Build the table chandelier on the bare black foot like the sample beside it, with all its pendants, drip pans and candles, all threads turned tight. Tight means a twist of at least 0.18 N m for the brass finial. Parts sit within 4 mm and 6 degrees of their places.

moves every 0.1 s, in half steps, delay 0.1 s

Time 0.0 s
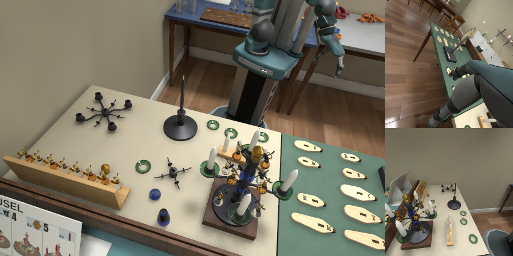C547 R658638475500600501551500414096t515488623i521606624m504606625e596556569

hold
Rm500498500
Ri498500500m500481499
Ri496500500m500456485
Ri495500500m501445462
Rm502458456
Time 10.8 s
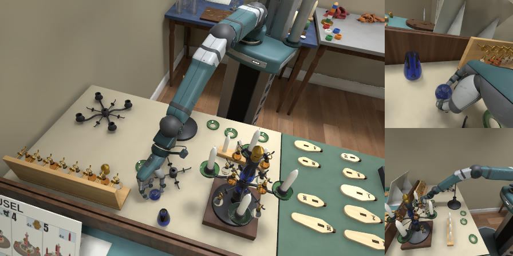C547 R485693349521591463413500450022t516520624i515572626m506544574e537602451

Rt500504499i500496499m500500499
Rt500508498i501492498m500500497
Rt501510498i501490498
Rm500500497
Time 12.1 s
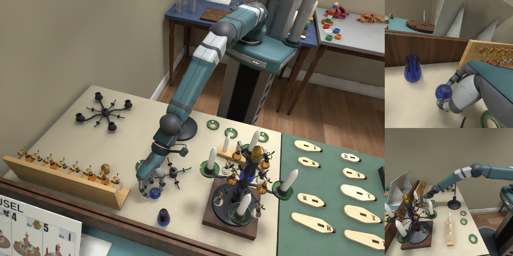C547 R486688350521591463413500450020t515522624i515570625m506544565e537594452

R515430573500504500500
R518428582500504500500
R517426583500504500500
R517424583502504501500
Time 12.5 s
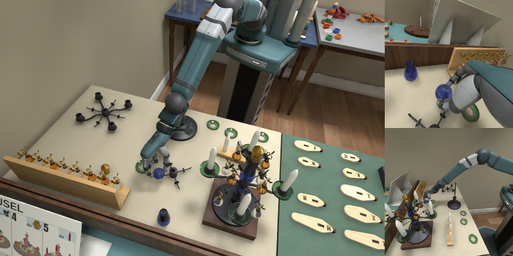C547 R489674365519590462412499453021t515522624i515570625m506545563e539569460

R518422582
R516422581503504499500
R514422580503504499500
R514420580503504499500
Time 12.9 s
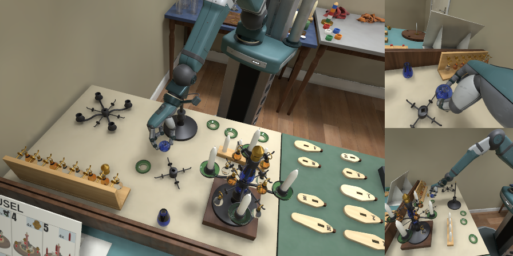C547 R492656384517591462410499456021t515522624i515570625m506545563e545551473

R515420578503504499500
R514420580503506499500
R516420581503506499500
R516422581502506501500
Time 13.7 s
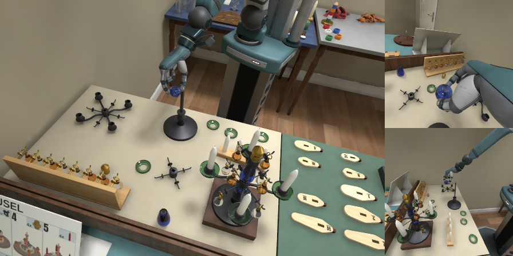C547 R500625418514591461407499464021t515522624i515570625m506545563e565527506

R525462577499510497500
R522482561499508497500
R513496533t502510499
R505500512
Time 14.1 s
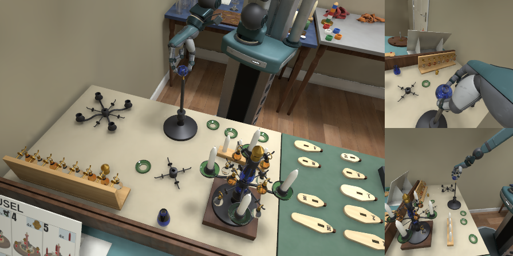C547 R505620430513590459405499469021t515522624i515570625m506545563e574525518

hold
hold
R498506503
R494516506
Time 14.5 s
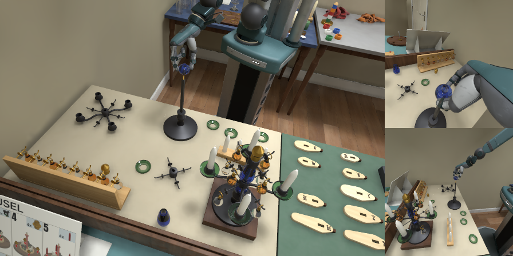C547 R505620431513591460405500469020t517522624i515570625m506545563e574525517

R495524504503500499500
R498530503
R499532502500500500500t499510498
R499536502
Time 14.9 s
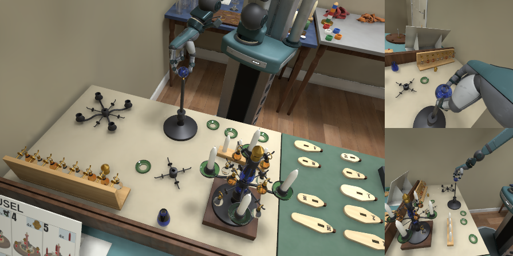C547 R504625431513591461405500469020t517522624i515570625m506545563e572525515

R500546500
R500558500
R499566502
R499570502
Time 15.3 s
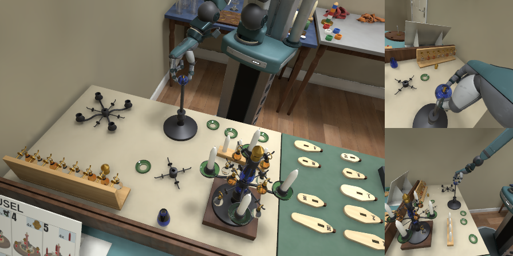C547 R504636431513591461405500469021t516522624i515570625m506545563e566527508

R499572502
R499574502
R499572502
R499572502
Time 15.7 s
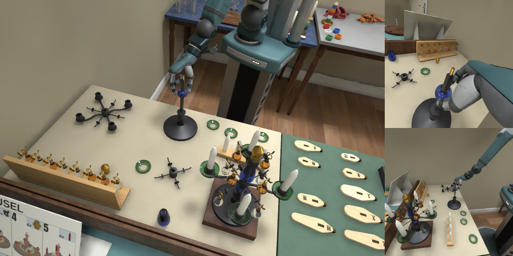C547 R504651431513591461405500469021t516522624i515570625m506545563e556532498

R499570502
R499564502
R499548502
R499530502
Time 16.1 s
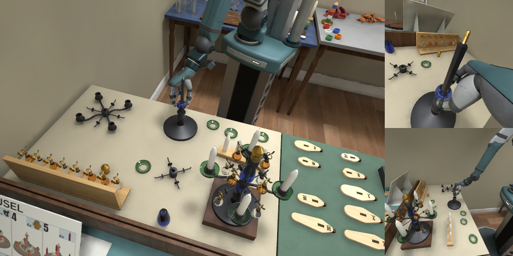C547 R504666431513591461405500469021t516522624i515570625m506545563e548538490

R501514503
hold
hold
Rt499508499i501493499
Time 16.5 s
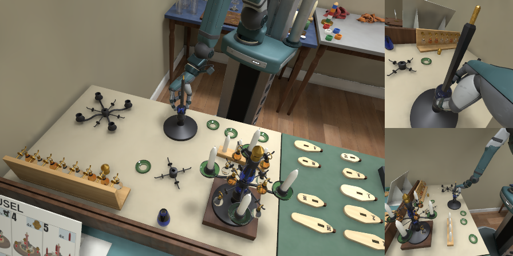C547 R504668431513591460405500469021t516522625i516570625m506545563e547539488

Rt499503500i500498500
Rt500499500i500501500
Rt500497500i500503500
Rt500495500i500505500
Rt499492500i500509500m500499505
Rt499494500i500507500m500498507
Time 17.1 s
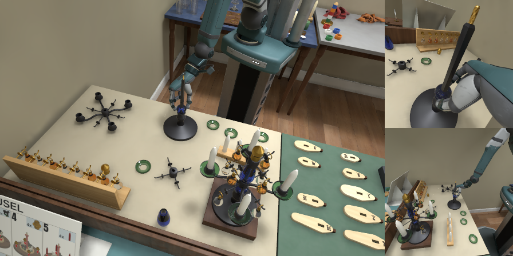C547 R504668432513591461405500469027t516518625i515575625m506545563e547539488

Ri500504500m500498508
Rm500500506
Rm500501504
hold
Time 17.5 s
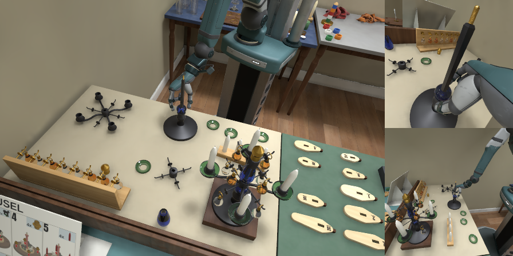C547 R504668432513591461405500469033t516513625i515580625m506543572e547539488

hold
R496470511500504500500t500504500i500496500m500500501
R486444524499508502500
R463450536493514505500
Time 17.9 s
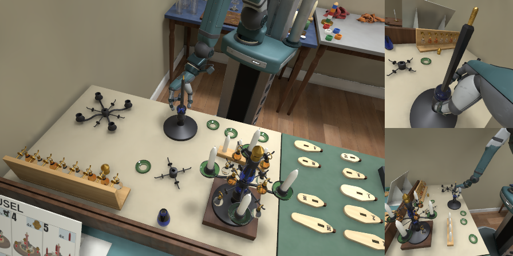C547 R504664433512591460404500471031t516515625i515578625m506544574e550536493

R436480539487522506500t500504499i500497499
R411508530488524505500t500501500i499500500
R398522525491524504500
R393528522494522503500i500501500
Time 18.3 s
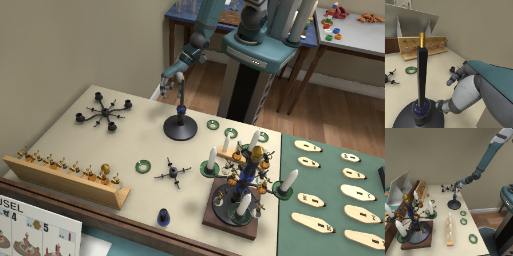C547 R489660439502588452401495486027t516518624i515576625m506543574e543538495

R391532518496520502500
R389532517497518501500
R390534520498518499500
R391532521498516499500
